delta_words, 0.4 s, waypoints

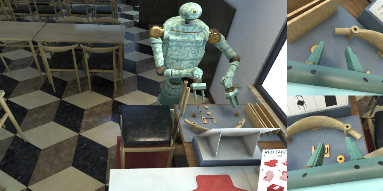R 484 1009 1179, 10 67 -74, -99 -1 -14, 51. L 811 1085 1207, 42 68 -60, -79 -4 -61, 51. Base. Camera 1976, 3 65 76, 100 -5 0

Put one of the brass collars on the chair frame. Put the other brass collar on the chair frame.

R right 4 down 159 away 17 tipaway 0 L right 55 down 81 away 21 ccw 6 tipright 3 B500500500
